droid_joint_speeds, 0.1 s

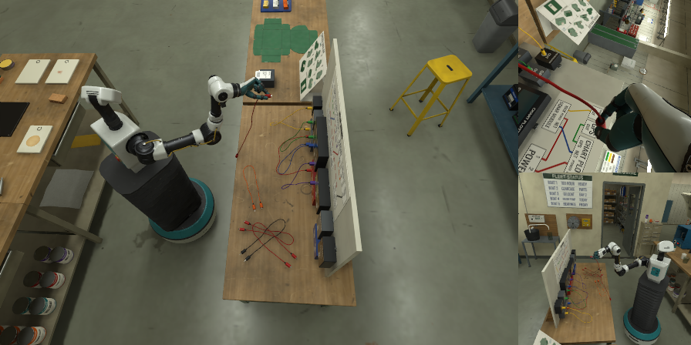R joints 80 24 89 0 -94 -71, 573 -501 580, 41 -83 -37, 90 44 0, 2, tips 15 35 124, 16 60 125, 7 45 63, -10 42 56, -22 42 51. Torso joints 324. Base. Camera -99 -1139 1562, 31 35 -88, 68 -74 -5

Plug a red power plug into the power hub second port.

[0.56, 0.02, -0.38, 0.31, -0.01, -0.41, 1.00, 0.000, 0.000, 0.000, 0.000, 0.000, 0.000, 0.000, 0.000, 0.000, 0.000, 0.000, 0.000, 0.000, 0.000, 0.000, 0.000, 0.000, 0.000, 0.00]
